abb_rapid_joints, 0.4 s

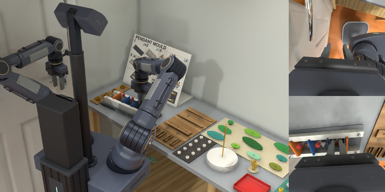R joints -12 56 34 82 -47 69 66, 476 46 66, 0 0 -100, -8 -100 0, 13. L joints -21 -37 -21 125 -32 91 -1, 182 342 213, 0 0 -100, -9 -100 0, 40. Torso joints 476. Camera -1077 -991 1236, 71 47 -52, 55 -84 0
T_ROB_R: MoveAbsJ [-11.6,56.0,33.8,82.3,-47.5,69.4,66.2], vmax, fine, tool0;
T_ROB_R: g_MoveTo 12.7;
T_ROB_L: MoveAbsJ [-21.0,-37.0,-20.6,125.3,-32.3,91.3,-0.9], vmax, fine, tool0;
T_ROB_L: g_MoveTo 39.8;
Set_torso [475.7];

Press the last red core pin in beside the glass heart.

T_ROB_R: MoveAbsJ [-11.7,55.9,33.6,82.3,-47.4,69.5,66.5], vmax, fine, tool0;
T_ROB_R: g_MoveTo 27.7;
T_ROB_L: g_MoveTo 40.4;
